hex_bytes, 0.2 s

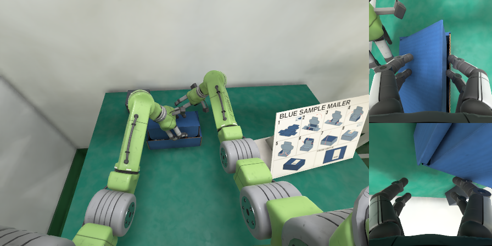R 10 648 608, -44 84 31, -78 -19 -60, 90, tips 19 -53 147, 18 53 146, -18 53 147, -18 -53 147. L -16 605 437, 48 84 26, 8 25 -96, 70, tips 18 43 146, 18 -43 147, -18 -50 147, -18 43 147. Base. Camera 722, 0 80 60, 100 0 0

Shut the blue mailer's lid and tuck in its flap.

8008008008008008004898008008008008008008008008008008008007FE8208067517F979C719800800800800800800800825802800800800800800800
